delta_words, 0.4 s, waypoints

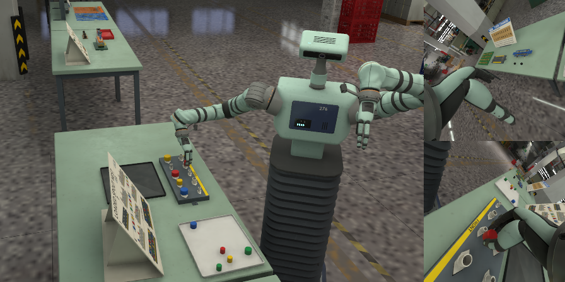R -70 978 1750, 0 100 -1, 31 -1 -95, 20, tips 13 22 104, 18 53 106, 3 54 105. L 481 571 1211, 0 100 0, 20 0 98, 81, tips 13 10 103, 18 -89 104, 3 -90 105. Base. Camera 1056, 2 44 90, 100 -4 0

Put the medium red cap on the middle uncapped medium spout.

R left 11 down 9 away 51 tipaway 0 close 15t501508498i500495499m500498499 L away 1 tipaway 0 B500500500
